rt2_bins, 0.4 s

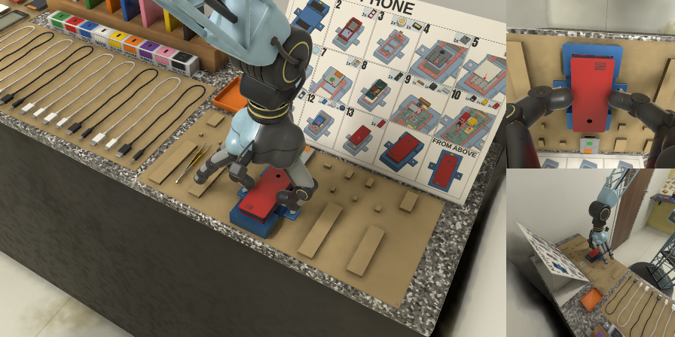R 761 76 37, -1 0 -100, -60 80 0, 41, tips 0 -33 158, 30 112 167, 0 31 160, -30 112 166. Base. Camera 537 -428 673, 26 64 -72, 93 -37 0

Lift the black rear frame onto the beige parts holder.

0 128 128 139 128 128 128 211 128 128 128 128 127 129 128 128 128 128 128 128 128 128 128
